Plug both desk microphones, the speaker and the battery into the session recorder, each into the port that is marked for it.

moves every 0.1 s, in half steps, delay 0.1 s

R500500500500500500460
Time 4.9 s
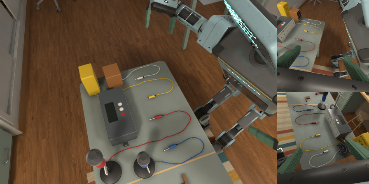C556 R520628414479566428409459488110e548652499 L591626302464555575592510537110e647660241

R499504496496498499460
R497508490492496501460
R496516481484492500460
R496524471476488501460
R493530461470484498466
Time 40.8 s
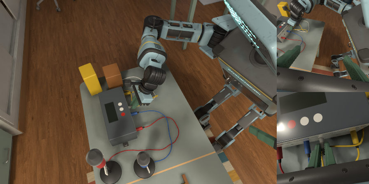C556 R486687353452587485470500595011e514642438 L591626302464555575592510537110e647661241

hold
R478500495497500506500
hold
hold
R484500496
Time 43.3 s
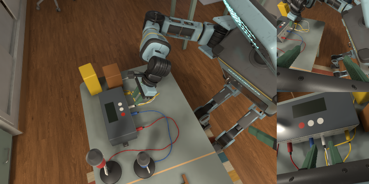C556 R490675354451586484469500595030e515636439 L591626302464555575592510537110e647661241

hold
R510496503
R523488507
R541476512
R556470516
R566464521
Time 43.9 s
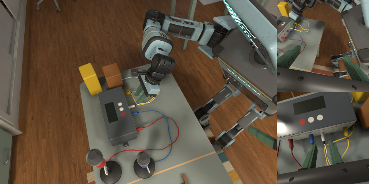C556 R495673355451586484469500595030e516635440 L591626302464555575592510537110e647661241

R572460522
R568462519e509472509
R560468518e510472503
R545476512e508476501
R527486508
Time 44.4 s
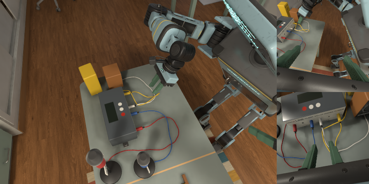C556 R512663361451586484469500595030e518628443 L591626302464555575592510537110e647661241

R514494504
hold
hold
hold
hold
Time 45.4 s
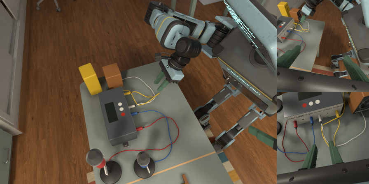C556 R516661362451586484469500595030e518626443 L591626302464555575592510537110e647661241

done
